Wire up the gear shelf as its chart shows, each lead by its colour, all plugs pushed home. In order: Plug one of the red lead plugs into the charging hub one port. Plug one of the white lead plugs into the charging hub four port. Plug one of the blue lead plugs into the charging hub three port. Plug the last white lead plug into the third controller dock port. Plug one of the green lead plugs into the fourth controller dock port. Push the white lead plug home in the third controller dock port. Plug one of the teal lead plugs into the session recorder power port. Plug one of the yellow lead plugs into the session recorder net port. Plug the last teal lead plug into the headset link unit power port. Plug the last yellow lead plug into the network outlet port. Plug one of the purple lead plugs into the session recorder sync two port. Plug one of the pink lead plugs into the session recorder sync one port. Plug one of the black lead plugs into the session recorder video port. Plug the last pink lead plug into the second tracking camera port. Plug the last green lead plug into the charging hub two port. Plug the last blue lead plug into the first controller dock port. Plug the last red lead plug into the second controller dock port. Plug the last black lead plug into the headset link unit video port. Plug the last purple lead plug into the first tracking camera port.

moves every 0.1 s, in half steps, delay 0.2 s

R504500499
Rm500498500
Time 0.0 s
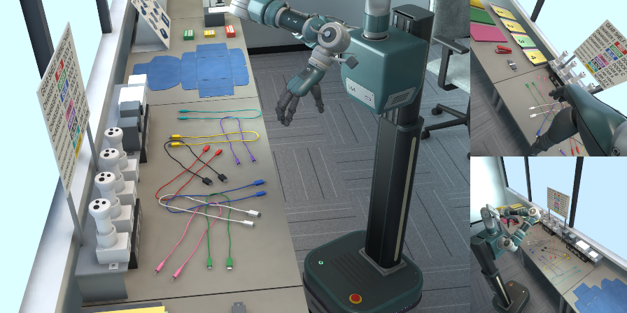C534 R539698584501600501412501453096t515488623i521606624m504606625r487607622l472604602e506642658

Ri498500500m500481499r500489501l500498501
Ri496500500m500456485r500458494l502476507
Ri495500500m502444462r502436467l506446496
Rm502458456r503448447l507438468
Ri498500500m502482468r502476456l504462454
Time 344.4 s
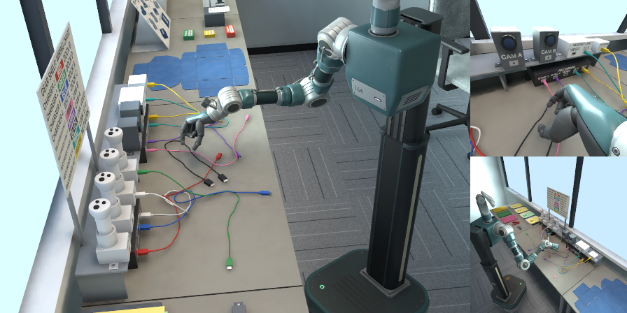C534 R449770664469586459420500560023t515521624i515574625m506544574r491540566l479539560e563739694

R519502456498436501500t501508499i501491499m500500499r500500499l500500499
R516500456497436499500t500502500i500499500m500501500r500501500l499500500
R516502456497436499500t500505499i500496499l500501500
R514500457497438499500t499498500i499502500m500500501r500500501l500500501e422414531
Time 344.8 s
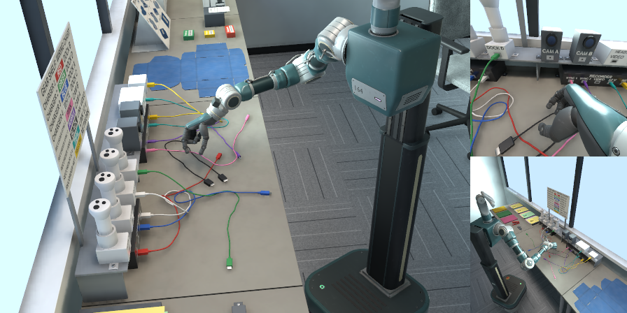C534 R454771654491585447401500517017t516524624i516569625m506543574r490540565l479539559e559724710

R514500459499440498500e440464499
R515500458500440500500i499502501
R518504454498438501500
R517516457497444499500
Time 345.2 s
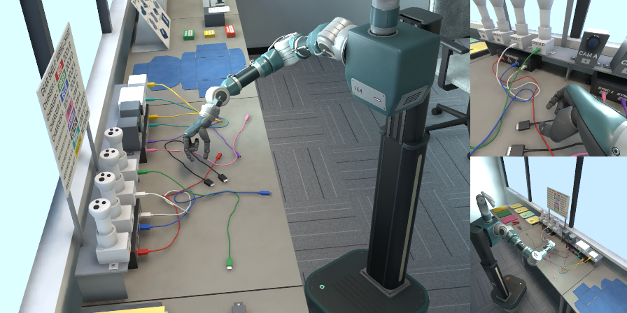C534 R458771645516584448404501472018t515523624i515570625m506544574r490540566l478539560e544707717

R514528464497452499500
R511532476500468500500
R507528488500484500500
R503520498
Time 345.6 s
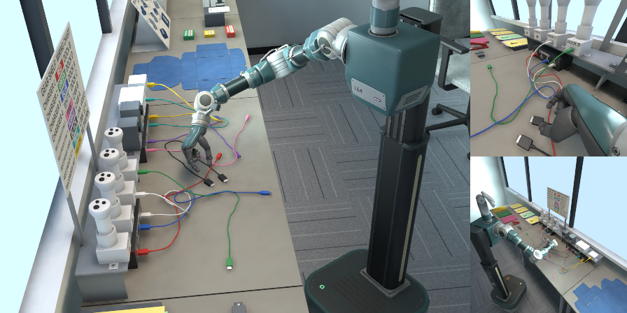C534 R462776637535583456421501438020t515523624i515572626m506544574r490540566l478539560e536716708

R503510501
hold
R503500501
hold
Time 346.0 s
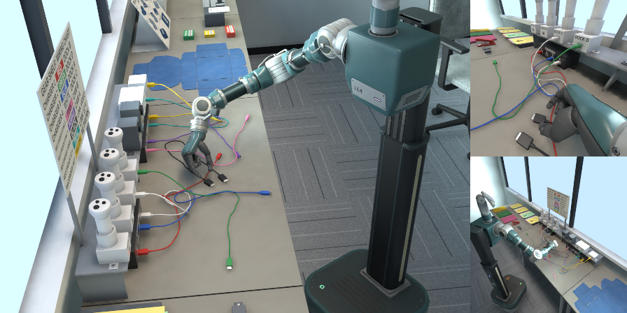C534 R462780637537583458424501435020t515523624i515572626m506543574r490540566l478539560e535719704

hold
R504510495501498502500
R508522490501496502500
R509528489500496500500
R508528490
R506522494
